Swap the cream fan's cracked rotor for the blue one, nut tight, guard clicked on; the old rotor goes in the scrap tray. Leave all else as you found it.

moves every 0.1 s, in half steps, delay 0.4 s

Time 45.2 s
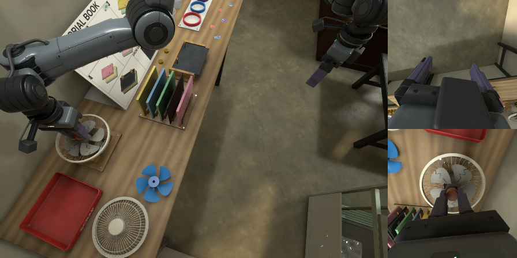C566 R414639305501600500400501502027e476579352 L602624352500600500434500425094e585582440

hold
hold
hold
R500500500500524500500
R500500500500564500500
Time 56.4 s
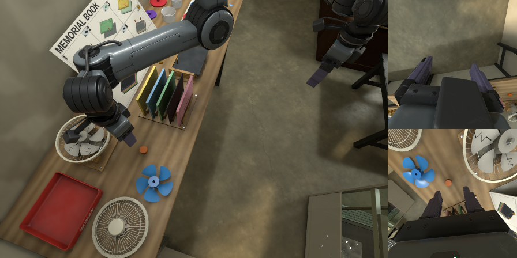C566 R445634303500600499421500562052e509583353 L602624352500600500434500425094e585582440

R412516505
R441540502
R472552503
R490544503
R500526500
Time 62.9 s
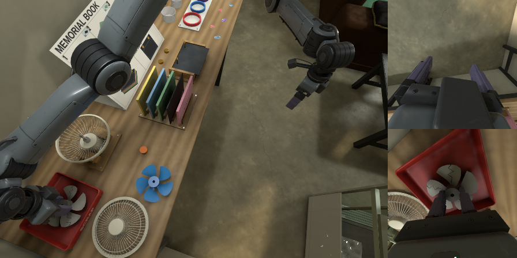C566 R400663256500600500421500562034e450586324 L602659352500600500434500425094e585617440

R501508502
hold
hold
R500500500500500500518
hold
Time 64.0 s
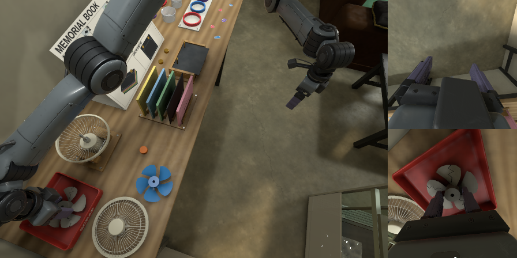C566 R399665255500600500421500562052e449583322 L602659352500600500434500425094e585617440

R500474500e500470500 L500474500e500472500
R499462498e500462500 L500462500e500462500
R500454500e501464502 L500454500e500460500
R501450502e502464503 L500452500e501458497
R500454500e501460502 L500454500e499458498
R500458500e499458498 L500458500e500458500
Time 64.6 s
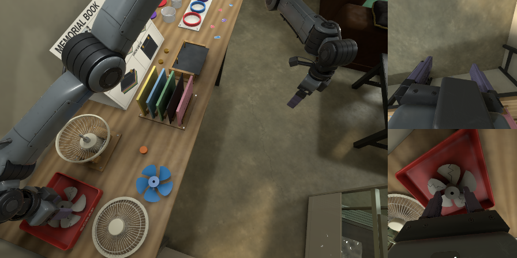C566 R399661255500600500421500562052e449578322 L602655352500600500434500425094e585612440

R500460500e499458498 L499460498e500460500
R500462500e500460500 L500460500e500460500
R500460500e500460500 L500458500e500460500
R500460500e500460500 L500462500e500460500
R500462500e500460500 L500462500e500460500
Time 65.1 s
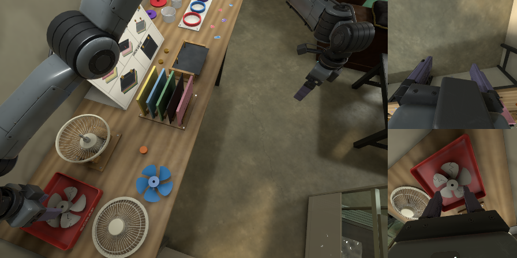C566 R399648255500600500421500562052e449567322 L602642352500600500434500425094e585600440

R500462500e500458500 L500462500e500460500
R500460500e500458500 L500460500e500460500
R500464500e499458498 L500466500e501460502
R500476500e498458497 L500476500e501464502
R500490500e499478498 Le501480502
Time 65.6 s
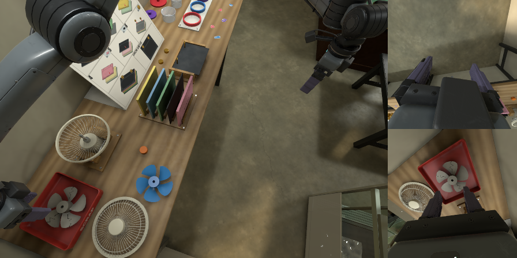C566 R399637255500600500421500562052e449555322 L602630352500600500434500425094e585589440

hold
hold
hold
hold
R512500505
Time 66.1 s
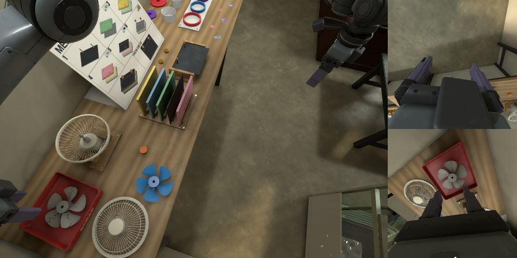C566 R399630255500600500421500562052e449548322 L602624352500600500434500425094e586582440

R528500509
R550502514
R568500518
R584500525
R595500528
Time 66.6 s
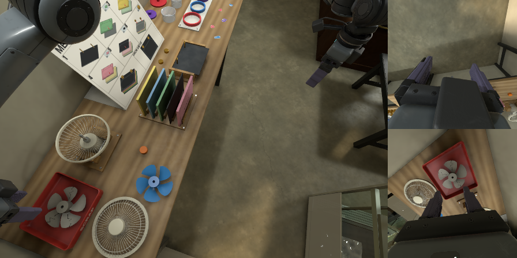C566 R401630255500600500422500562052e451552324 L602624351500600500434500425094e586582440

R600502527
R600502527
R600500527
R600500527
R600502527
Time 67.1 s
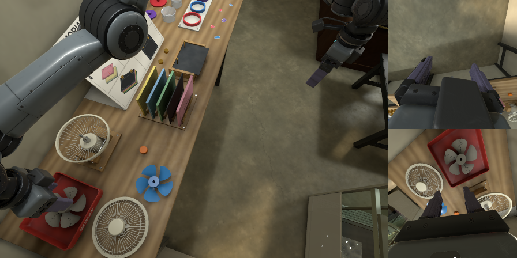C566 R423630262499600500421500562052e471571333 L602624352500600500434500425094e586582440

R600506527
R597520527
R586540524
R563564516
R538584510
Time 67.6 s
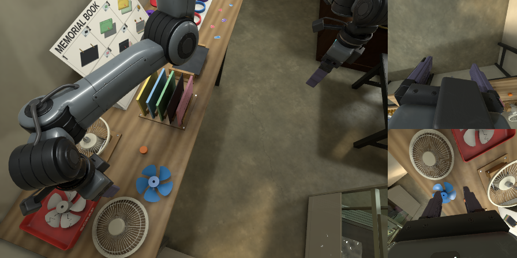C566 R450630269500600499422500562052e495580341 L602624352500600500434500425094e586582440

R517586506e442504539
R504578502
R500558500
R497534499
R499516498
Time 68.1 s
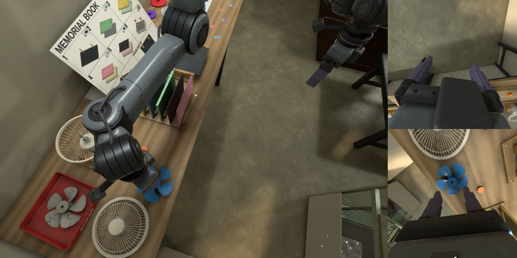C566 R468646274500600501421499562052e491583354 L602624352500600500434500425094e586582440

hold
hold
hold
hold
hold
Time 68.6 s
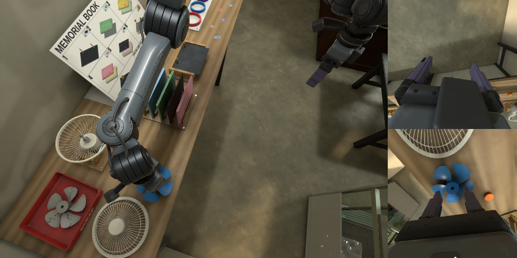C566 R468658274500600500422500562052e485582355 L602624352500600500434500425094e586582440

hold
R500508500
R498518501
R498528501
R498534501
R498530501
R498520501
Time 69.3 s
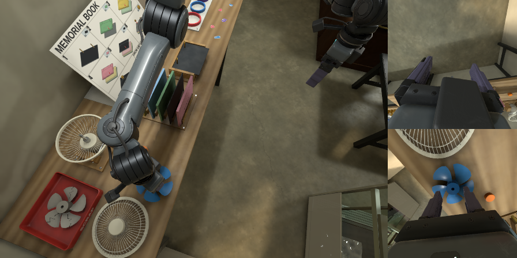C566 R468659274500600500421500562052e483582355 L602624352500600500434500425094e586582440

R500510500
hold
hold
hold
R500500500500500500460
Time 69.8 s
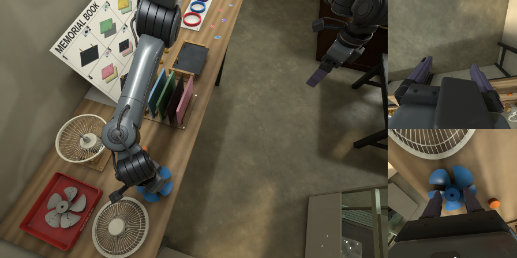C566 R468666274500600500421500562052e480581354 L602624352500600500434500425094e586582440

R500500500500500500460
R500500500500500500460
hold
hold
R500500500500500500462
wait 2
R500492500
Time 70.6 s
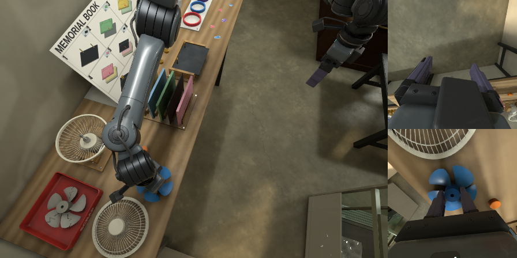C566 R468666274500600500421500562035e480581354 L602624352500600500434500425094e586582440

R500480500
R502460499
R502436499
R499416498
R494404501
R483402507
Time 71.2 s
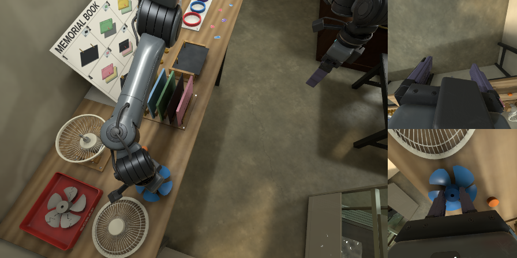C566 R468661274500600500421500562035e482582355 L602624352500600500434500425094e586582440

R467408519e583496467
R447424531
R429448544
R415468548
R409486551
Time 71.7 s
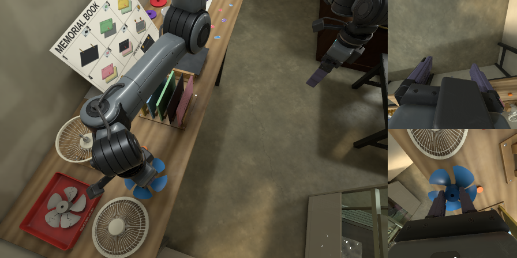C566 R464636276500600499421501562035e502583350 L602624351500600500434500425094e586582440

R409496551
R408500552
R407498550
R408498552
R415502548
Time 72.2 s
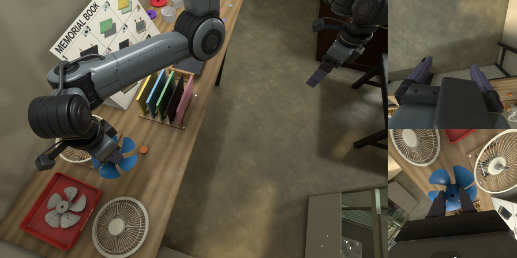C566 R442628289500600500421500562035e502581344 L602624352500600500434500425094e585582440

R425508542
R447514531
R471522517
R491522505
R499510503
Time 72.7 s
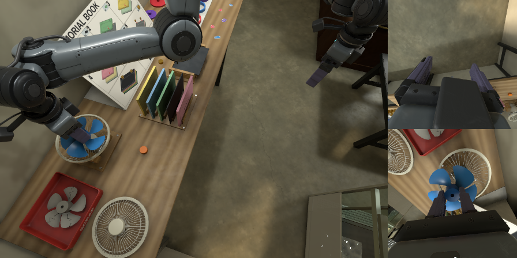C566 R418629303500600500421500562035e488580344 L602624352500600500434500425094e585582440

hold
hold
hold
hold
hold
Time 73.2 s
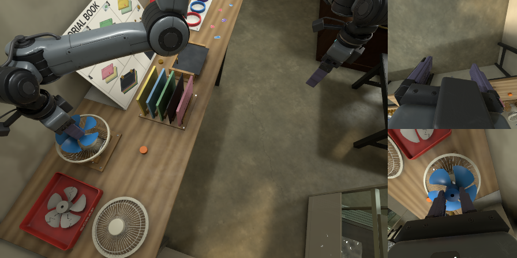C566 R414632306500600500421500562035e484581348 L602624352500600500434500425094e586582440

hold
R499502498
R499506498
R499510498
R499512498
R500510500
R500510500
R500510500
R500510500
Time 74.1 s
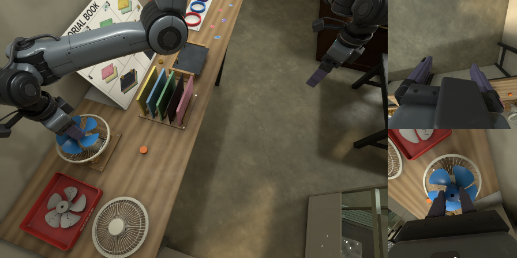C566 R414634305500600500421500562035e483581350 L602624352500600500434500425094e586582440

R500512500
R500500500
hold
hold
hold
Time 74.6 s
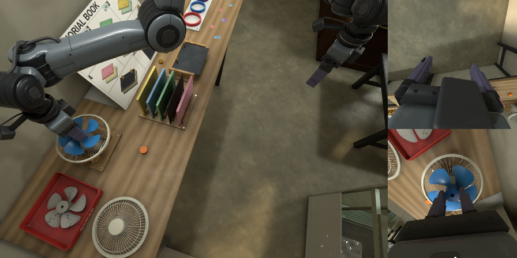C566 R414636305500600500421500562035e482581352 L602624352500600500434500425094e586582440

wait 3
R502500499
R503502501
hold
hold
R500500500
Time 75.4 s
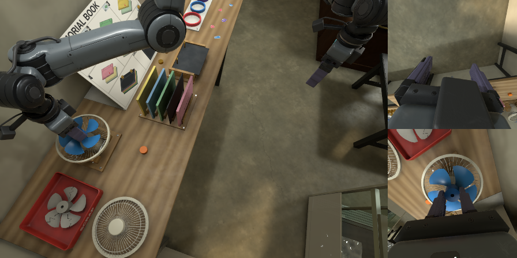C566 R414636305500600500421500562035e482581352 L602624352500600500434500425094e586582440

R497500499
hold
hold
hold
R499500503
hold
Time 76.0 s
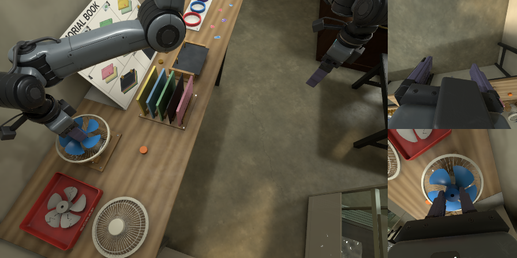C566 R414637305500600500421500562035e482581352 L602624352500600500434500425094e586582440

hold
R502500499
R502500496
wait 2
R500500500
hold
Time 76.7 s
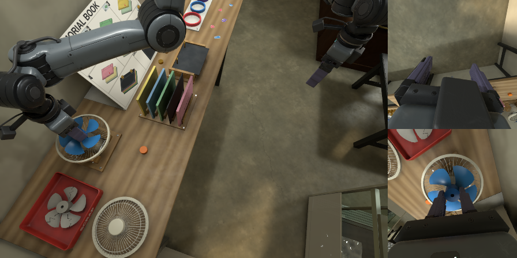C566 R414637305500600500422500562035e482581352 L602624352500600500434500425094e586582440

R500504500
R500508500
R500510500
R500510500
R500510500
R500510500
R500510500
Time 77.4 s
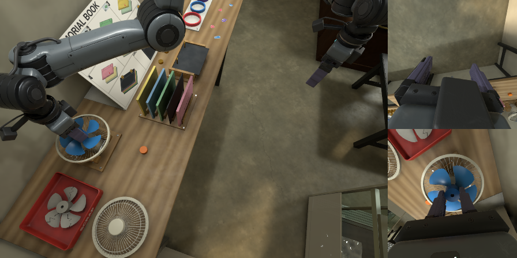C566 R414638305500600500421500562035e481581353 L602624352500600500434500425094e586582440

R500510500
R500510500
R500510500
R500510500
R500508500
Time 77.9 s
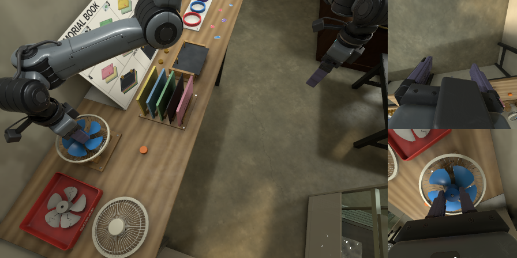C566 R414641305500600500421500562035e480581355 L602624352500600500434500425094e586582440

R500506500
hold
R500500500
hold
hold
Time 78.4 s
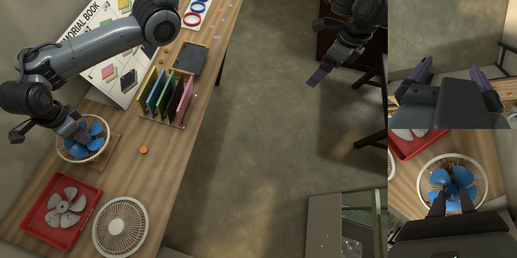C566 R414643305500600500421500562035e479581357 L602624352500600500434500425094e586582440

hold
hold
hold
R500500500500500500513
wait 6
R500490500
R500478500
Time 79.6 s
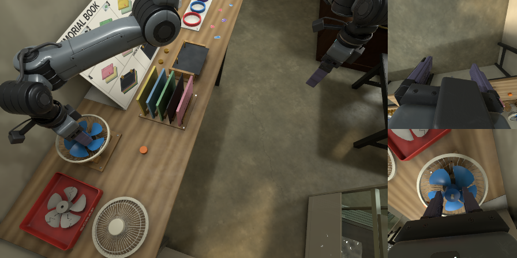C566 R414643305500600500421500562048e479581357 L602624352500600500434500425094e586582440

R505460497
R512444497
R541450499
R575470498500498500500
R595488495
R599498495502498499500
